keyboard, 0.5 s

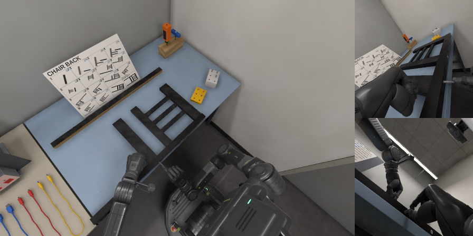R -7 916 143, -71 -6 70, -1 -100 -9, 0, tips 15 37 124, 16 53 126, 6 45 63, -10 43 56, -22 42 51. L -117 896 181, 11 93 34, -6 35 -94, 0, tips 21 -44 80, 17 -47 124, 6 -43 75, -10 -40 66, -22 -39 60. Base. Camera 930, 6 90 43, 100 -7 0

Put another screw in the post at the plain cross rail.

R> a7 w7 L> index -1 -1 0
